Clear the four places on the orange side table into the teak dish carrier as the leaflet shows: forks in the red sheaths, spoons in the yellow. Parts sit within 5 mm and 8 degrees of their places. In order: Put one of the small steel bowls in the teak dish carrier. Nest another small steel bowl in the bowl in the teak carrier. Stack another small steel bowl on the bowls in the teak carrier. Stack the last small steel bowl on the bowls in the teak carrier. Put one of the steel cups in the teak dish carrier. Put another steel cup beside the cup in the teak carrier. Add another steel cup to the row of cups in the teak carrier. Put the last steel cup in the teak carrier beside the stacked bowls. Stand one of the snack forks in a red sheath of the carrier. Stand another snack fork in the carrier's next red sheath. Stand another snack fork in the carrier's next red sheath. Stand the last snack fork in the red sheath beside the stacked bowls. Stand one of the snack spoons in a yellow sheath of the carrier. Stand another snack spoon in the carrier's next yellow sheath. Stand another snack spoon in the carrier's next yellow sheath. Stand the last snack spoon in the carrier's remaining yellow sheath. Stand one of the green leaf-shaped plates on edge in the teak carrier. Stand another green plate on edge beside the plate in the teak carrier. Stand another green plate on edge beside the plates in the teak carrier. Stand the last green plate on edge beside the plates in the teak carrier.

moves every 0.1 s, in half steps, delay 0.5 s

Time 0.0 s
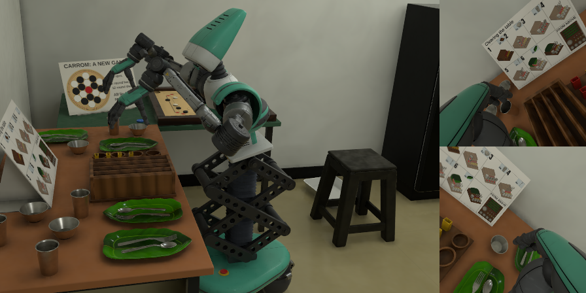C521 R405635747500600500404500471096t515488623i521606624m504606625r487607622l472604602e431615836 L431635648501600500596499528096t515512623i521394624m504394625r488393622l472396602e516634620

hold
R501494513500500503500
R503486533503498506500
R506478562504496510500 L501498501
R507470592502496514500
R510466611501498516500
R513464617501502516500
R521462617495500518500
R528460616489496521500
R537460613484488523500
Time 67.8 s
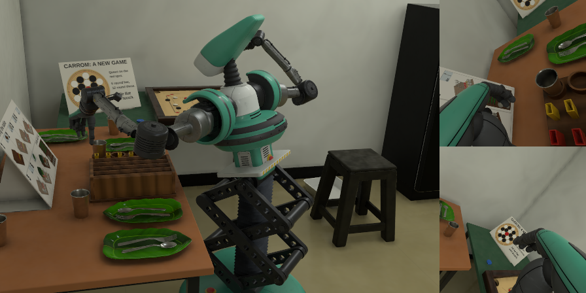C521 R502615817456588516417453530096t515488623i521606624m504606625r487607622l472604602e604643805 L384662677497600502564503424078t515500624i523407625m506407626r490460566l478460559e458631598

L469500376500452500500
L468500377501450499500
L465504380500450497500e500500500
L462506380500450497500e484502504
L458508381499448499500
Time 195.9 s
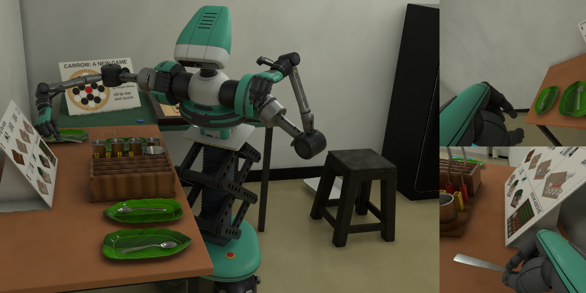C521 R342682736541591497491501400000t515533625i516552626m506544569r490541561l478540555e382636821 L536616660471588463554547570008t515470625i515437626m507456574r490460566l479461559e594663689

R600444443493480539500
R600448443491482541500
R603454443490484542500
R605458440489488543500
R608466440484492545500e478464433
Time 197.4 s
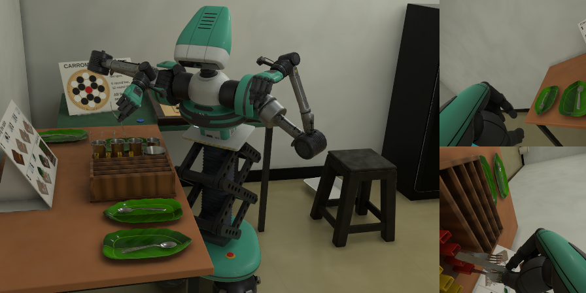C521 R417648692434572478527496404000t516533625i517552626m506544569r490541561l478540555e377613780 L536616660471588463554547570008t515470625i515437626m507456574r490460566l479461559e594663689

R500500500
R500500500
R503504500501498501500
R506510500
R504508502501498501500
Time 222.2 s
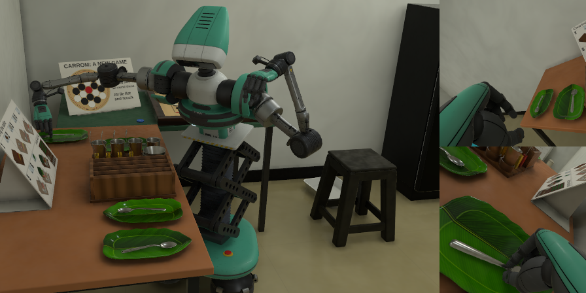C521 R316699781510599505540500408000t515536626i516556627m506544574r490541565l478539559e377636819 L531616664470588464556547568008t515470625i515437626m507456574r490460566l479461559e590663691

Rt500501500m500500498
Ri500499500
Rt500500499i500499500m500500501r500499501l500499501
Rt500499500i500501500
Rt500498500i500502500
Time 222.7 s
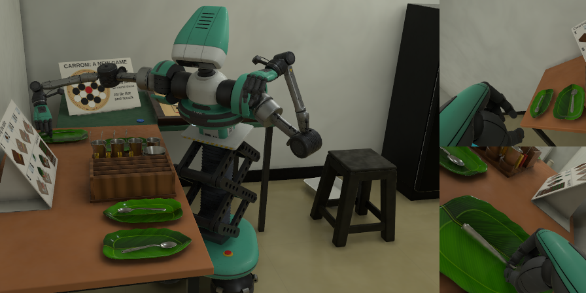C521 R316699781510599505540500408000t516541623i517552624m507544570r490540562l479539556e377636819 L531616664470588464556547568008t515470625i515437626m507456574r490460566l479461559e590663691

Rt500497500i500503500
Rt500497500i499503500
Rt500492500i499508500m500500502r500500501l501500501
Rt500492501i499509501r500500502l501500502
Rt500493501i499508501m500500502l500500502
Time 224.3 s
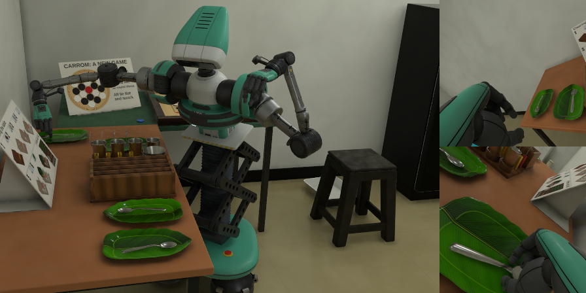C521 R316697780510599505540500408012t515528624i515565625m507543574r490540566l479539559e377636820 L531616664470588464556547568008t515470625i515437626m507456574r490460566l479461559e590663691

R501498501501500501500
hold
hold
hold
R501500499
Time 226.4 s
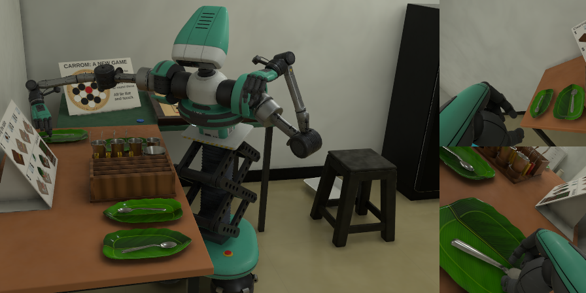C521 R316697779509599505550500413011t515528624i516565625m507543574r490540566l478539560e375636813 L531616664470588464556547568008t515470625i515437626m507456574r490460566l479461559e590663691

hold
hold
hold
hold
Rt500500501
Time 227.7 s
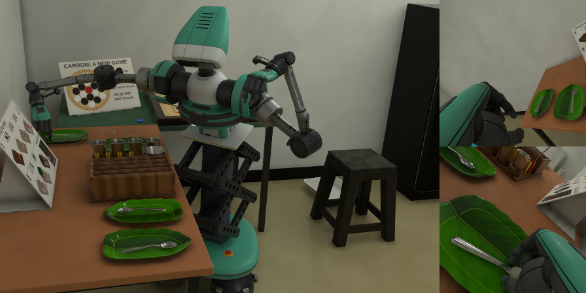C521 R315699779509599506550500413009t515530625i516563625m507543574r490540566l478539560e375637812 L531616664470588464556547568008t515470625i515437626m507456574r490460566l479461559e590663691

hold
Ri500496499l500500499
Rt500504498i500496498m500500497r500501498l501501498
Rt501506498i501494498r500500497l501500497
Rm500500497l501500497
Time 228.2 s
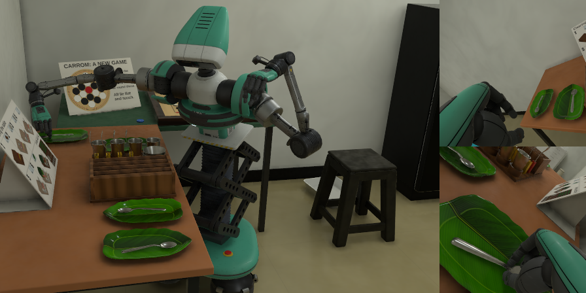C521 R315699779509599506550500413000t515537624i516558626m507543574r490540566l478539560e375637812 L531616664470588464556547568008t515470625i515437626m507456574r490460566l479461559e590663691

Rm500500497r500500497l500500498
hold
hold
R501490501
R501480501501500501500
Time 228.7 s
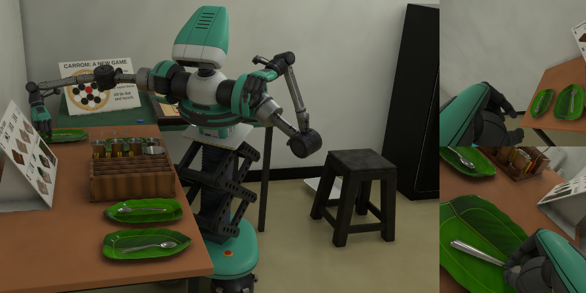C521 R315699779509599505550500413000t515537624i516557626m507543572r490540564l479539557e375637812 L531616664470588464556547568008t515470625i515437626m507456574r490460566l479461559e590663691

R500482500
R501492499
Rm500500499r499501499l500501499
hold
hold
R497484503
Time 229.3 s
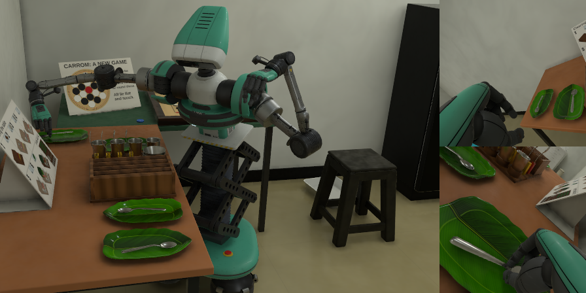C521 R315697779509599506550501413000t515537624i516557626m507543569r491541561l479539556e375636813 L531616664470588464556547568008t515470625i515437626m507456574r490460566l479461559e590663691

R493464504499500501500
R480438511495500510500
R464418520491500519500
R459404530488502531500
R462400535484502539500
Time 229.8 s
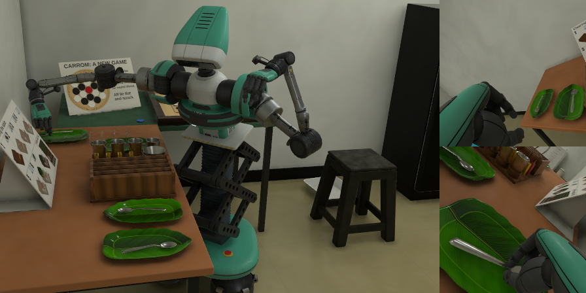C521 R316696779509599506550501413000t515537624i516556626m507543568r490541561l478540555e375636814 L531616664470588464556547568008t515470625i515437626m507456574r490460566l479461559e590663691

R470396541481502545500
R476396544480504546500
R483396546478504547500
R487396545476504550500e532526555
R493396545474506549500e532532549
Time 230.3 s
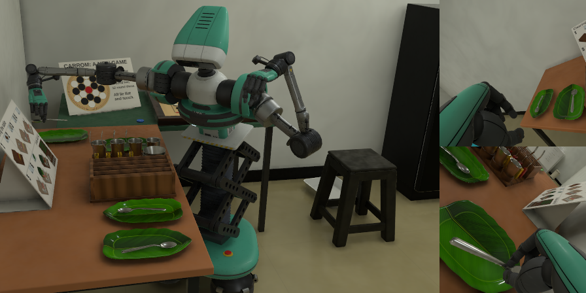C521 R307675784491600498549503413000t515537624i516556626m507543568r490541561l478540555e377632820 L531616664470588464556547568008t515470625i515437626m507456574r490460566l479461559e590663691

R496400545473510547500e533532538
R498402545473512547500e530530535
R498404545473512547500e526528528
R497408541473512544500e523528519
R496416539474512543500e519526515
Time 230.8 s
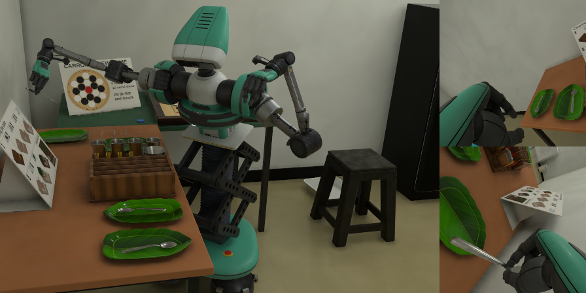C521 R300649794452586481545505411000t515537624i516556626m507543568r490541561l478540555e384635833 L531616664470588464556547568008t515470625i515437626m507456574r490460566l479461559e590663691

R496432531480512535500e512518510
R495452521486508524500e504512502
R495474510492504512500
R497492503
hold
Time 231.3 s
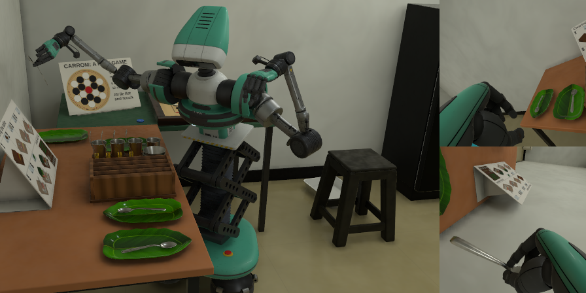C521 R297621805419551470535499406000t515537624i516556626m507543568r490541561l478540555e392643842 L531616664470588464556547568008t515470625i515437626m507456574r490460566l479461559e590663691

hold
hold
B501503500
B504508500
B507515500
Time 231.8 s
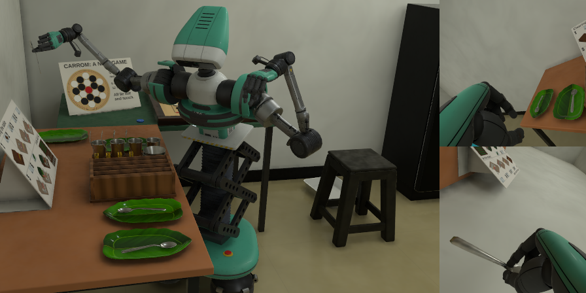C521 R296609810410531470529494405000t515537624i516556626m507543568r490541561l478540555e393646843 L531616664470588464556547568008t515470625i515437626m507456574r490460566l479461559e590663691

B510522499
B513529499
B515535499
B518540499
B521545499
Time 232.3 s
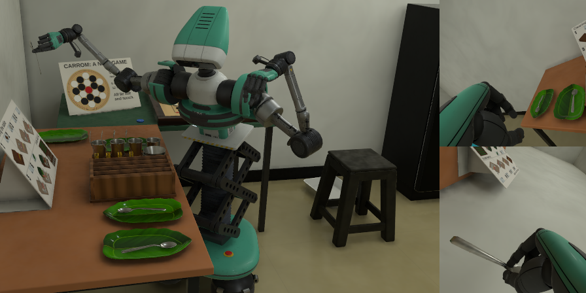C521 R297609809410531470529494405000t515537624i516556626m507543568r490541561l478540555e394646841 L531615663470588463556547568008t515470625i515437626m507456574r490460566l479461559e591663690

B523550499
B524555499
B526559499
B527561499
B528563498
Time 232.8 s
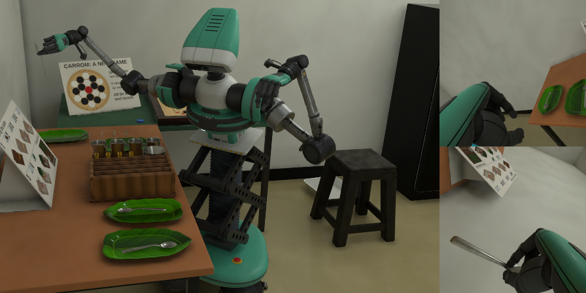C521 R308609795410531470529494405000t515537624i516556626m507543568r490541561l478540555e405646827 L542615648470588464556547568008t515470625i515437626m507456574r490460566l479461559e602663675

B529565498
B530565499
B529565499
B529564498
B528563498
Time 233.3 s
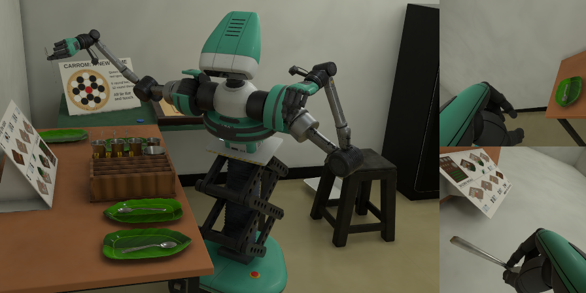C521 R328609769409531471529494404000t515537624i516556626m507543568r490541561l478540555e425646801 L562616621470588464556547568008t515470625i515437626m507456574r490460566l479461559e621663648

B527560499
B525557499
B524553499
B522549499
B520544499
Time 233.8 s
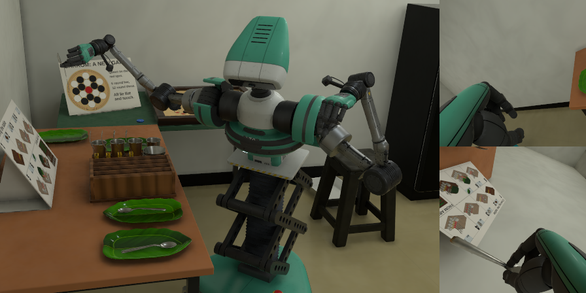C521 R351609739409531472528494404000t515537624i516556626m507543568r490541561l478540555e448646770 L584616590470588464557547568008t515470625i515437626m507456574r490460566l479461559e643663616

B517538499
B515532499
B512526499
B509520500
B505513500
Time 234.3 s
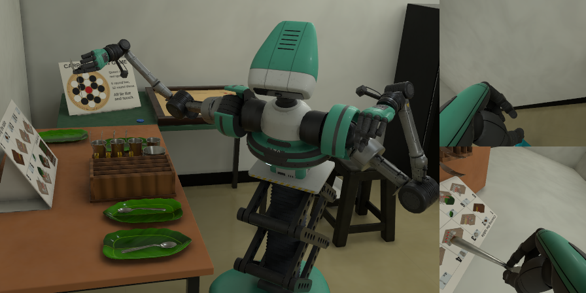C521 R371609713409531472528494404000t515537624i516556626m507543568r490541561l478540555e468646744 L603616562469588464557547567008t515470625i515437626m507456574r490460566l479461559e662663589

B502506500
hold
hold
hold
hold
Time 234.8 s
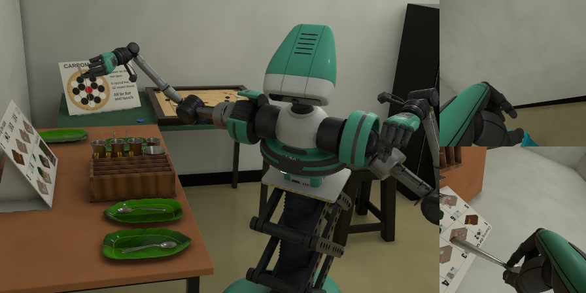C521 R381609698409531472527494404000t515537624i516556626m507543568r490541561l478540555e479646729 L613616547469588464557547567008t515470625i515437626m507456574r490460566l479461559e673663574

hold
hold
hold
R492514491500496500500
R485532481500490500500
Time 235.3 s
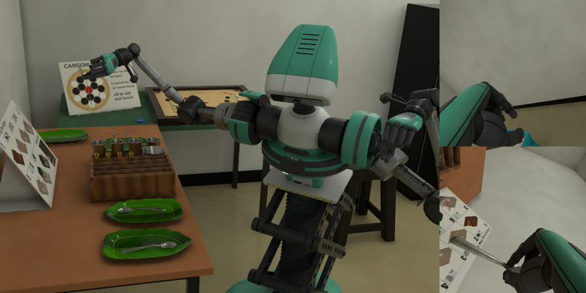C521 R382609698409531472527494404000t515537624i516556626m507543568r490541561l478540555e480646728 L614616547469588464557547567008t515470625i515437626m507456574r490460566l479461559e674663573

R484564474500488500500
R485596473500488500500
R498612477
R513616485500500500500
R531612498500506500500
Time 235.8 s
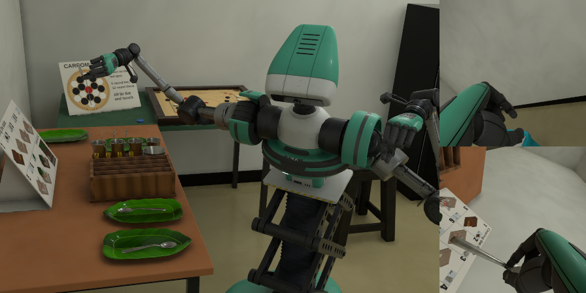C521 R381611696410531470530494405000t515537624i516556626m507543568r490541561l478540555e479646728 L614616547469588464557547567008t515470625i515437626m507456574r490460566l479461559e674663573

R544602506500510500500
R538578508500510500500
R524550508e542522513
R510524505e519502509
R503508500500500500500e507498504
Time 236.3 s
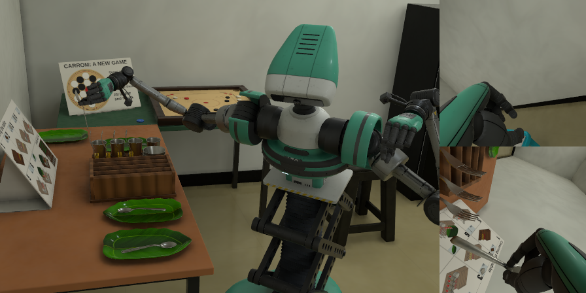C521 R380636690412531465535495406000t515537624i516556626m507543568r490541561l478540555e486656731 L614616547469588464557547567008t515470625i515437626m507456574r490460566l479461559e674663573

hold
hold
R503500503500500503500
R504502504500502506500
R506504503500502508500
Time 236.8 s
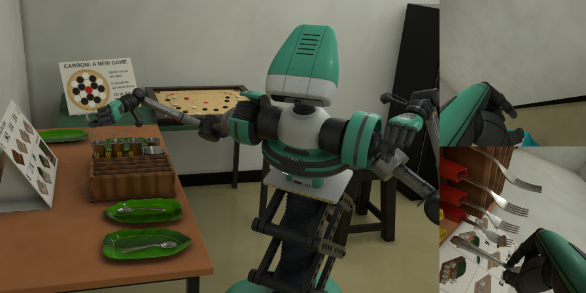C521 R388654692410531470529494405000t515537624i516556626m507543568r490541561l478540555e500666735 L614616547469588464557547567008t515470625i515437626m507456574r490460566l479461559e674663573

R508506503500502511500
R507508504500502511500
R507506504500502511500e517508503
R507504504500502508500e517502506
R506504503501502507500e515502505
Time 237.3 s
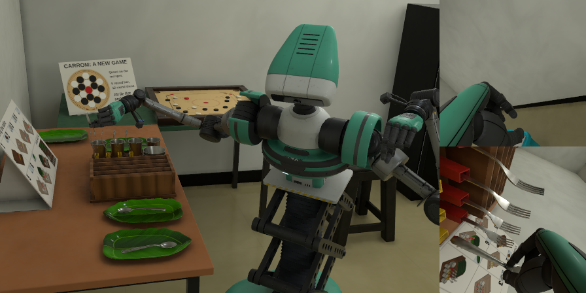C521 R388654692408528471528495404000t515537624i516556626m507543568r490541561l478540555e502668735 L614616547469588464557547567008t515470625i515437626m507456574r490460566l479461559e674663573

R503506503
R501508501
R500508500
R500508500499500501500
R500504500
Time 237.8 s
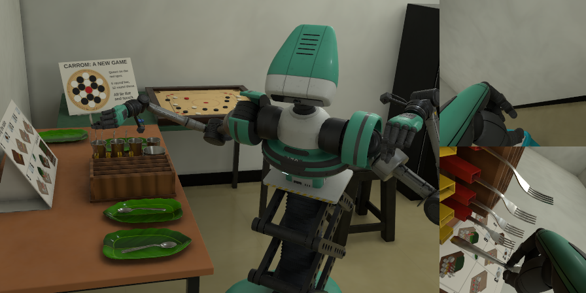C521 R390656693406519473527497404000t515537624i516556626m507543568r490541561l478540555e506671735 L614616547469588464557547567008t515470625i515437626m507456574r490460566l479461559e674662573

hold
hold
R500506500503500489500
R501512499505500479500
R501516499507500472500
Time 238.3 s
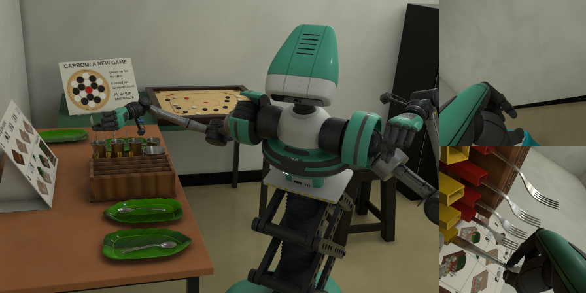C521 R390658693405517473527498404000t515537624i516556626m507543568r490541561l478540555e507672735 L614616547469588464557547567008t515470625i515437626m507456574r490460566l479461559e674663573

R500520497508498468500
R499526499505498470500
R500530500504500477500
R503534500
R504534502
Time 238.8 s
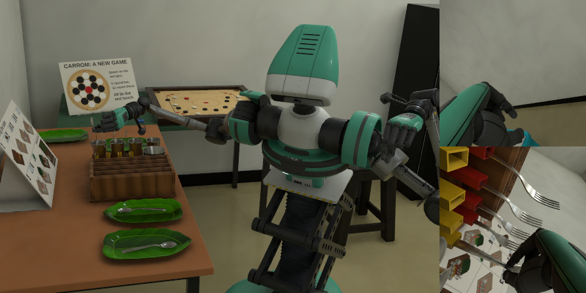C521 R390660693407525474527497404000t515537624i516556626m507543568r490541561l478540555e507669736 L614616547469588464557547567008t515470625i515437626m507456574r490460566l479461559e674663573

R504524502
R503514500
R503506500
R504502502
R500500500
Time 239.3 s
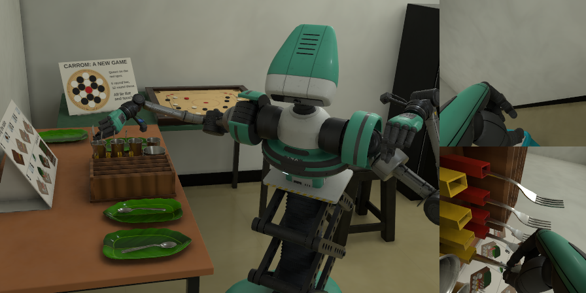C521 R391669693415546475527496404000t515537624i516556626m507543568r490541561l478540555e504663738 L614616547469588464557547567008t515470625i515437626m507456574r490460566l479461559e674663573

R493498498
R489498497
R490500498
R496500498
hold
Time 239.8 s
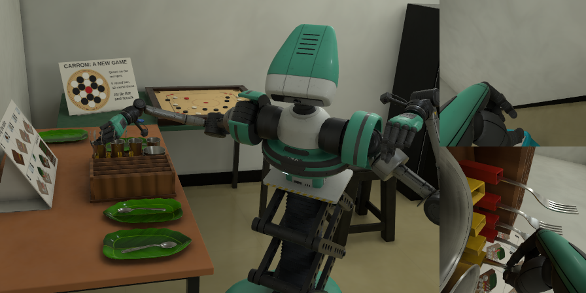C521 R391672693415546475526496404000t515537624i516557626m507543568r490541561l478540555e505664738 L614616547469588464557547567008t515470625i515437626m507456574r490460566l479461559e674663573

hold
hold
Rt500502499i500498499
Rt501500500i500499500
Rt500499500i500501500
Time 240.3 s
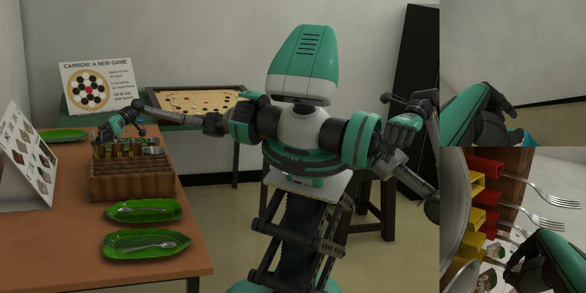C521 R389672693415546475527496404000t515538624i516555625m507543568r490541561l478540555e503664738 L614616547469588464557547567008t515470625i515437626m507456574r490460566l479461559e674663573

Rt500498500i500502500
Rt500498500i500503500
Rt500497500i500503500
Rt500495500i499506500m500500502r500500502l500500501
Rm500499503r500499503l500500502
Rm500500505r500498503
Rm500500502r500499503l500500502
R507496502m499500502
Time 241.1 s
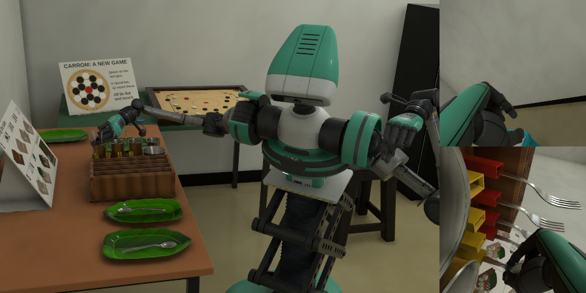C521 R390672693415546475527496404000t516536624i516557625m507543568r490541561l478540555e503664738 L614616547469588464557547567008t515470625i515437626m507456574r490460566l479461559e674663573

R518490505m499501502
R528476510r500500501
R532458511l501499501
R529454508
R521460505
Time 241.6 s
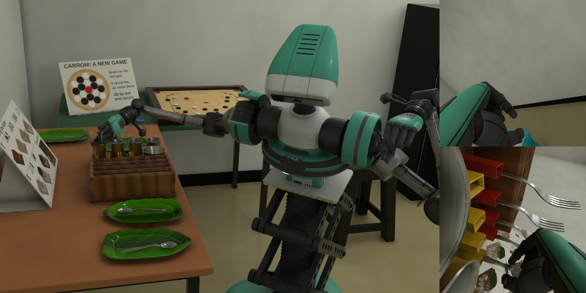C521 R390672693415546475527496404007t515531624i515563625m507543573r490540564l478540557e503664738 L614616547469588464557547567008t515470625i515437626m507456574r490460566l479461559e674663573

R511474503l500499501
R504488502
hold
hold
R500478500500500497500t500497500i500502500
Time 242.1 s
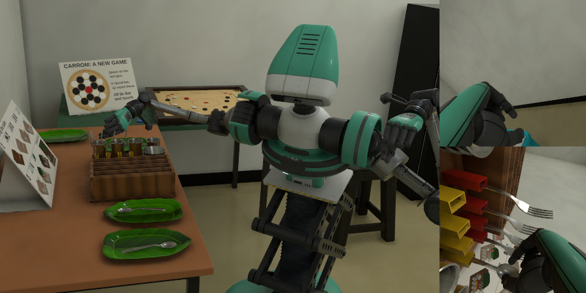C521 R397663695415546475526496404008t515531624i515564626m506544574r490540566l479540559e509662741 L614616547469588464557547567008t515470625i515437626m507456574r490460566l479461559e674663573

R503452497500500494500
R507422490499498490500
R514404476498498483500
R529420449498498469500
R545452422497496456500
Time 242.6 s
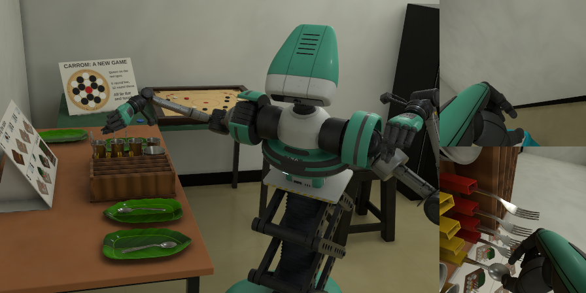C521 R398661695415546475526496404008t515531624i515564626m506544574r490540566l478539560e509662741 L614616547469588464557547567008t515470625i515437626m507456574r490460566l479461559e674663573

R553490407499494452500
R553520404502492452500
R553538404503492453500
R550544404506492454500
R547544401509492454500
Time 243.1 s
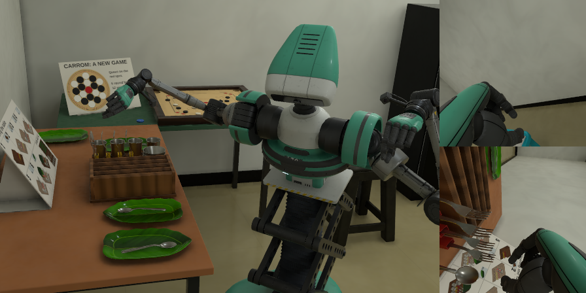C521 R402643690423558474527491404012t515528624i516565625m506544575r490540566l478539560e503650743 L614616547469588464557547567008t515470625i515437626m507456574r490460566l479461559e674663573

R546546400512492454500
R542548398514492454500
R538550399517494454500
R535556399522494453500
R530560401523496451500
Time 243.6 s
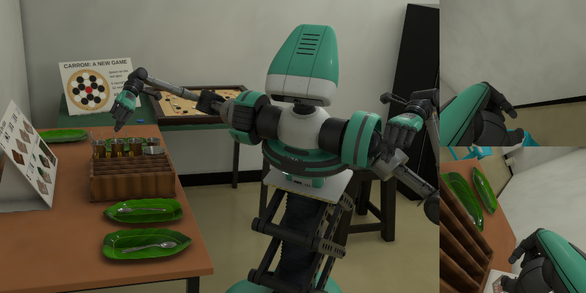C521 R418649664458586472526482405012t515528624i516565625m506544575r490540566l478539560e495640740 L614616547469588464557547567008t515470625i515437626m507456574r490460566l479461559e674663573

R526570405523496451500
R519580412523498454500
R511590427523500460500
R508594444520502465500
R503578468512502475500
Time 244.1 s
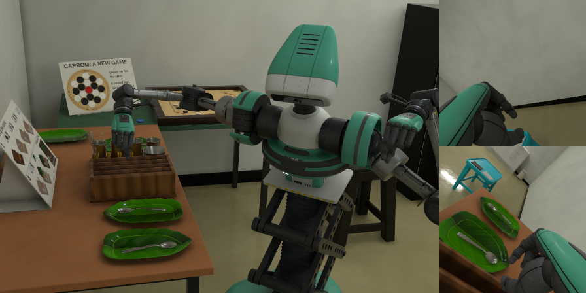C521 R431663637501599486525486404012t515528624i516565625m506544575r490540566l478539560e477634727 L614616547469588464557547567008t515470625i515437626m507456574r490460566l479461559e674663573

R499552487506500486500
R500524497503500494500
R500508500
hold
hold
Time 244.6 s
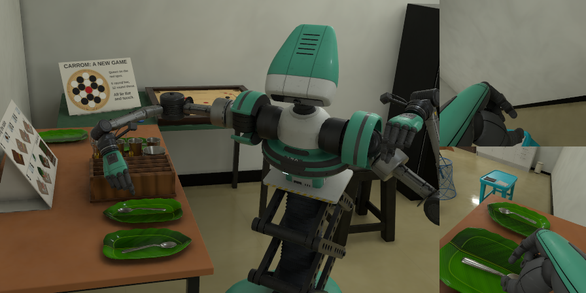C521 R438688616544589510523499403012t515528624i516565625m506544575r490540566l478539560e460637698 L614616547469588464557547567008t515470625i515437626m507456574r490460566l479461559e674663573

hold
R499502501
R499506501
R499508501
R499508501
R499508501500500503500
R500508500
